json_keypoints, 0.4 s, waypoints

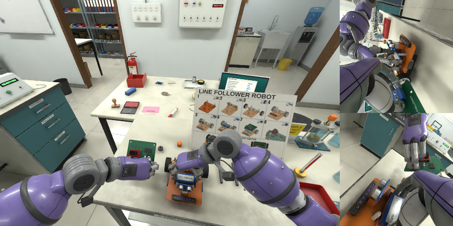R 389 -113 59, -2 1 -100, 32 95 0, 66, tips 16 6 125, 24 88 126, 6 88 125, -10 42 56. L 438 28 97, 67 -23 -71, 32 95 0, 21, tips 14 -29 124, 24 -65 124, 6 -65 125, -10 -43 56. Base. Camera 148 -14 560, 78 -13 -61, -16 -99 0
{"right": {"points": [391.1, -114.2, 178.8, 375.1, -154.2, 58.8, 403.1, -72.5, 58.9], "thumb": [15.7, 6.4, 124.8], "index": [23.9, 87.7, 125.7], "middle": [6.2, 87.9, 124.8], "ring": [-9.8, 42.3, 56.5]}, "left": {"points": [357.9, 55.1, 181.7, 444.7, 47.2, 96.9, 431.8, 8.7, 97.0], "thumb": [14.3, -29.3, 124.1], "index": [23.5, -64.9, 124.5], "middle": [5.8, -65.1, 124.6], "ring": [-10.4, -42.8, 55.6]}, "base": [0.0, 0.0, 0.000]}

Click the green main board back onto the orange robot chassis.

{"right": {"points": [392.4, -114.0, 177.8, 375.7, -155.5, 58.0, 404.4, -71.6, 57.7], "thumb": [15.6, 4.7, 124.8], "index": [24.0, 89.5, 125.8], "middle": [6.3, 89.6, 124.9], "ring": [-9.7, 41.6, 57.2]}, "left": {"points": [357.8, 55.1, 182.1, 442.4, 40.3, 97.3, 434.2, 15.7, 97.3], "thumb": [15.4, -49.4, 117.3], "index": [22.3, -55.1, 121.3], "middle": [5.4, -56.2, 120.5], "ring": [-10.6, -42.0, 56.3]}, "base": [0.0, 0.2, 0.000]}
